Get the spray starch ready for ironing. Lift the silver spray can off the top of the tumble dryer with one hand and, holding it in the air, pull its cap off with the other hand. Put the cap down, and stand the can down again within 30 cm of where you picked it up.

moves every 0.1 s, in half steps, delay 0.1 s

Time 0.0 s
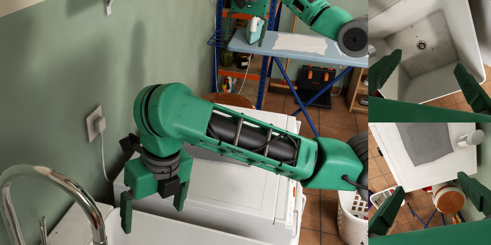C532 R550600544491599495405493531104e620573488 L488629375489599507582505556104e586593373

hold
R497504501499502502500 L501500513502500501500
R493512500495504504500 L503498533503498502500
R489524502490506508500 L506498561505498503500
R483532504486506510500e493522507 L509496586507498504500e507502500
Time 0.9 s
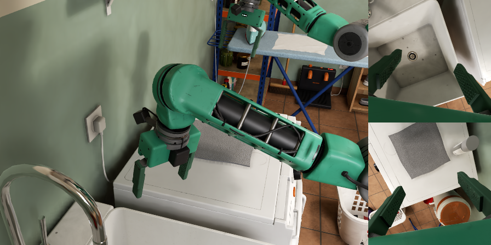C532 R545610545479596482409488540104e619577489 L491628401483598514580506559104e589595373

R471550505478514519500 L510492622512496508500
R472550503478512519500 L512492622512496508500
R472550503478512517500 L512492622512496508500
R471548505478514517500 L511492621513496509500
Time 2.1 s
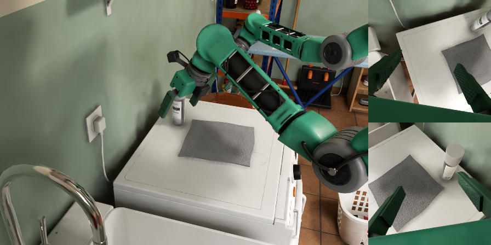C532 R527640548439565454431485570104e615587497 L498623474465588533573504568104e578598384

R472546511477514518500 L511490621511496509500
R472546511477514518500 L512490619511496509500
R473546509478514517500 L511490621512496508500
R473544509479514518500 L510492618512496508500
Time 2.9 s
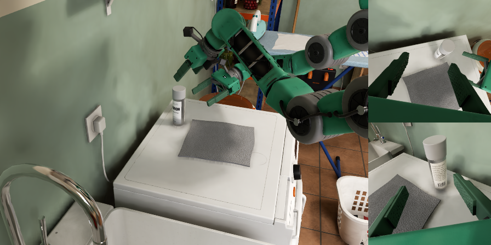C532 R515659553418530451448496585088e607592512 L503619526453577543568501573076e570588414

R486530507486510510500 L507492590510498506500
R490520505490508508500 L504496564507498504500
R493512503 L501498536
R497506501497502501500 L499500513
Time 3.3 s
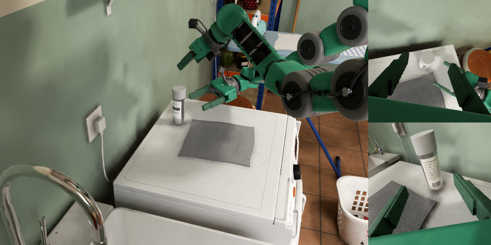C532 R513664554414521454453500588088e604592518 L504618540450574546567500574076e569582423

hold
R500500500500500500500
hold
hold
R485504493
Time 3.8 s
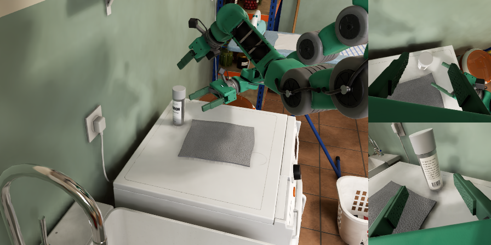C532 R513664554414521454453500588088e604592518 L504618540450574546568500574076e569582423

R469508485
R445514474
R432516469
R429518466
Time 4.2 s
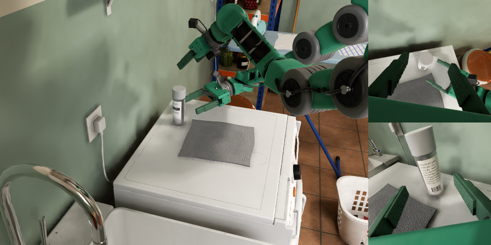C532 R505666550414521454453500588088e601592519 L504618540450574546567500574076e569582423

R434516470
R450514475
R465510485
R484506492
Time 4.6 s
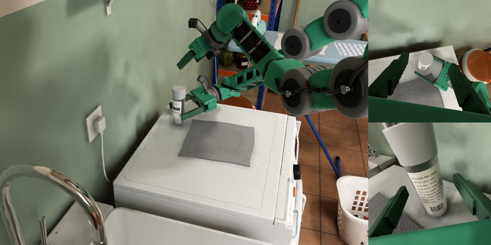C532 R493669545414521454453500588088e593590521 L504618540450573546567500574076e569582423

hold
hold
R503502499500500500460
R500500500500500500460
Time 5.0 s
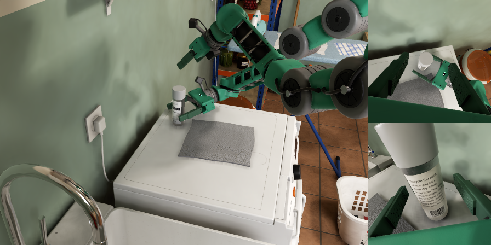C532 R492669544414521454453500588088e591590522 L504618540450574546568500574076e569582423

R500500500500500500460
hold
hold
R500500500500500500460
R500500500500500500460
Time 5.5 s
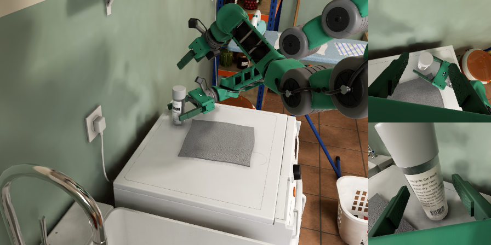C532 R492669544414521454453500588079e591590522 L504618540450574546567500574076e569582423

R500500500500500500460
R500500500500500500460
R500500500500500500460
R500500500500500500460
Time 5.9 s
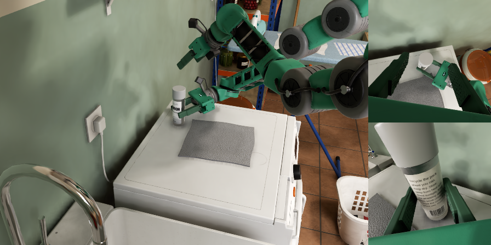C532 R492669544414521454453500588046e591590522 L504618540450574546568500574076e569582423

R500500500500500500490
R500500500500500500490
R500500500500500500490
hold
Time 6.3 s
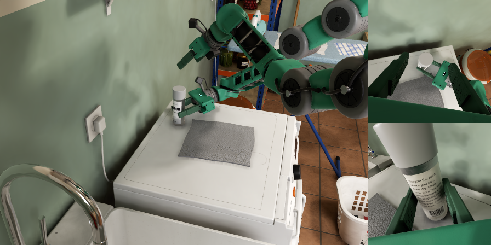C532 R492669544414521454453500588045e591590522 L504618540450574546568500574076e569582423

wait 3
R500486500
R500472500
R499452502
R499438502
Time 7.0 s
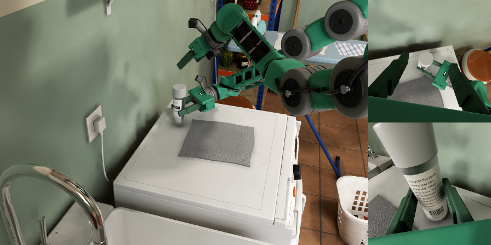C532 R492666544414522454453500588045e594591518 L504618540450574546568500574076e569582424

R499426502
R500432500
R500446500
R500462500
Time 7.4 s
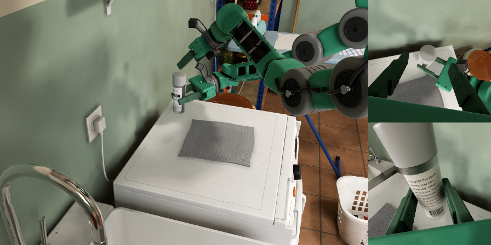C532 R492654544414522454453500588045e599591512 L504618540450574546568500574076e569582424

R500480500
hold
hold
hold
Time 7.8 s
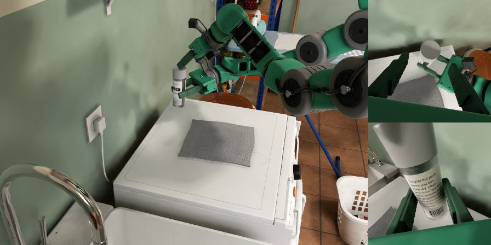C532 R492649544414521454453500588045e601591510 L504618540450574546568500574076e569582423

L490512508
L481526519
L470542528
L467548533
R500500500 L470544528
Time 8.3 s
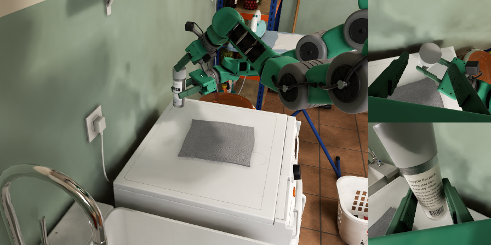C532 R492649544414521454453500588045e601591510 L500624544450574546567500574076e566578429

L478530519
L489516510
hold
hold
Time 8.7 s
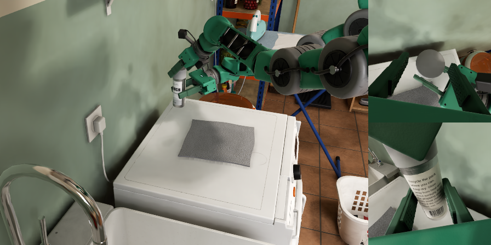C532 R492649544414521454453500588045e601591510 L496630548450574546567500574076e564574432

L500500500500500500460
L500500500500500500460
L499500502500500500460
hold
hold
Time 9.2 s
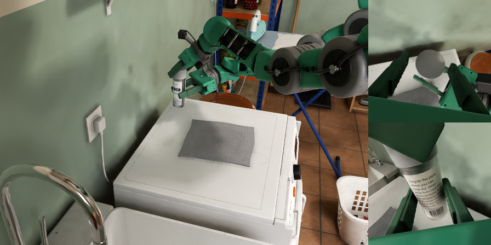C532 R492649544414521454453500588045e601591510 L496630548450574546568500574072e564574432

L500500500500500500460
L501500498500500500460
L500500500500500500460
L500500500500500500490
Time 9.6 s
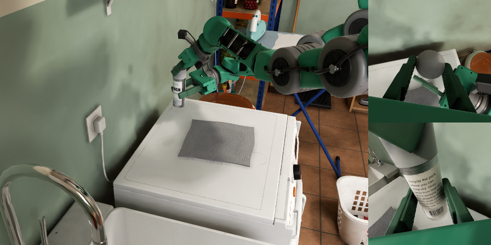C532 R492649544414521454453500588045e601591510 L496630548450573546568500574048e564574432

L500500500500500500490
L500500500500500500490
hold
hold
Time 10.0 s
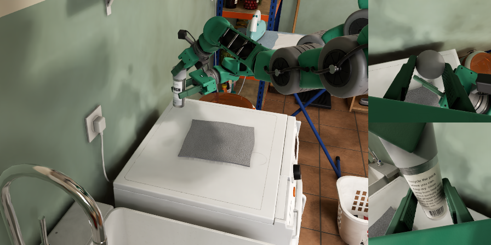C532 R492649544414521454453500588045e601591510 L496630548450573546568500574048e564574432

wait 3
L500490500
L500478500
L500466500
L500456500
L500458500
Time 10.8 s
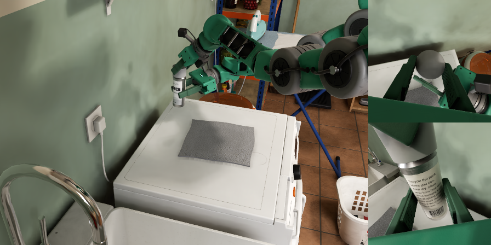C532 R492649544414521454453500588045e601591510 L496627548450573546568500574048e564574432

L500460500
L499460502
L500470500
L500480500
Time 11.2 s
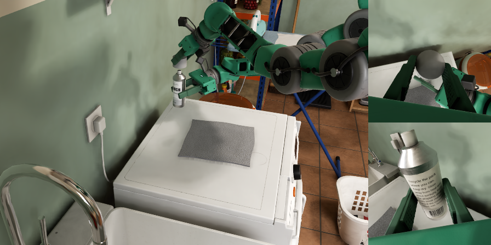C532 R492649544414521454453500588045e601591510 L496619548450574546568500574048e564573432

L500494500
hold
hold
hold
L494500484
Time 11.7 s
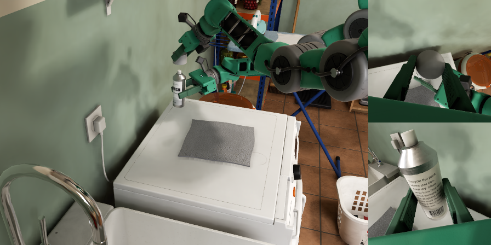C532 R492649544414521454453500588045e601591510 L496616548450574546568500574048e564573432

L485502464
L473512438500498500500
L469524423500496500500
L466546416500494500500
